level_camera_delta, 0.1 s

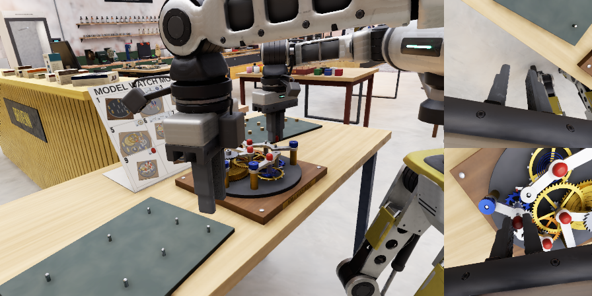R 122 250 719, 0 100 0, -85 0 -53, 15. L -27 196 336, 0 100 0, 39 0 92, 24. Base. Camera 363, -3 36 93, 100 7 0

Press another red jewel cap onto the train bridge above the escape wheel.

R501508501500500500485 L500500500 B500500500
